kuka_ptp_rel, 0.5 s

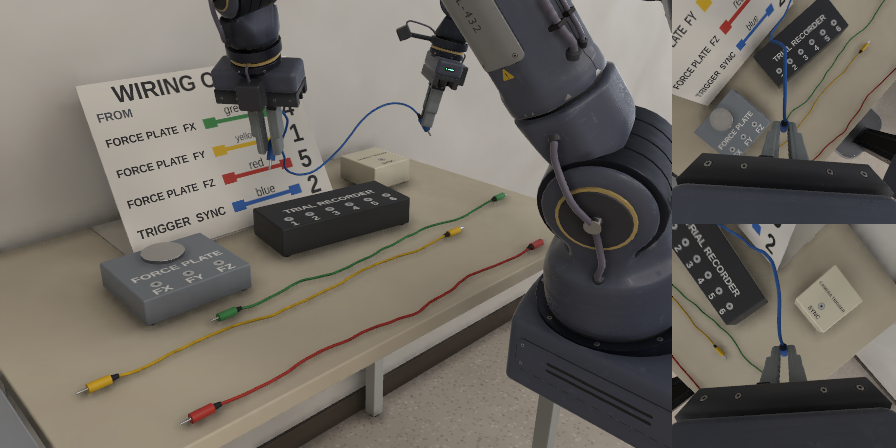R joints 19 53 41 69 -45 66 -28, 621 -170 160, 14 20 -97, 80 -60 -1, 10. L joints 18 24 14 90 -13 57 -55, 518 265 222, 17 -24 -96, -81 -59 0, 11. Torso joints 506. Base. Camera -212 768 488, 70 -59 -40, -65 -76 -1

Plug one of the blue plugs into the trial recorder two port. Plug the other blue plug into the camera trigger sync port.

R: PTP_REL {A1 4.91, A2 1.85, A3 1.12, A4 0.20, A5 1.93, A6 -17.67, A7 5.50}
R: GRIP(0.0)
L: PTP_REL {A1 2.79, A2 4.03, A3 5.16, A4 7.14, A5 10.84, A6 -23.01, A7 0.97}
L: GRIP(0.0)
